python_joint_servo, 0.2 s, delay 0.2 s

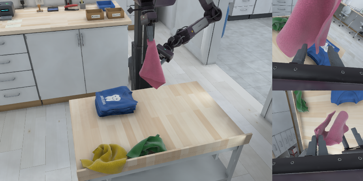R joints 115 52 -110 124 -74 -11 72, 487 -192 1220, 42 -1 -91, -91 2 -42, 4. L joints 27 29 -79 99 5 -11 -126, 426 -142 1042, 46 -82 -33, -77 -56 30, 50. Torso joints 943. Base. Camera 1580 -641 1713, -78 27 -56, 32 95 2
right.servo_j([2.000, 0.900, -1.918, 2.160, -1.289, -0.200, 1.249])
right.gripper.move(0.004)
left.servo_j([0.474, 0.510, -1.386, 1.727, 0.086, -0.192, -2.206])
left.gripper.move(0.050)
torso.move(0.943)
base.move(0.000, 0.000, 0.000)

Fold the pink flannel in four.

right.servo_j([2.000, 0.901, -1.917, 2.161, -1.289, -0.200, 1.253])
right.gripper.move(0.000)
left.servo_j([0.489, 0.448, -1.385, 1.656, 0.078, -0.185, -2.203])
